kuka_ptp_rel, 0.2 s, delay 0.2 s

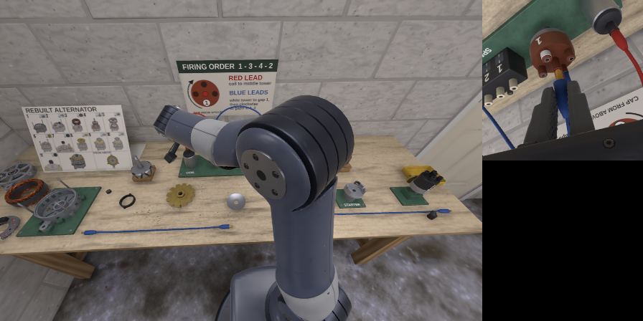R joints -42 26 79 -35 54 75, 529 283 233, 59 -9 -80, 28 96 10, 14. Torso joints 436. Base. Head -2 46. Camera 21 152 663, 69 -3 -72, -4 -100 0

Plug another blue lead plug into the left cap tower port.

PTP_REL {A1 1.39, A2 3.59, A3 -1.52, A4 -3.59, A5 -2.76, A6 1.21}
GRIP(0.3)
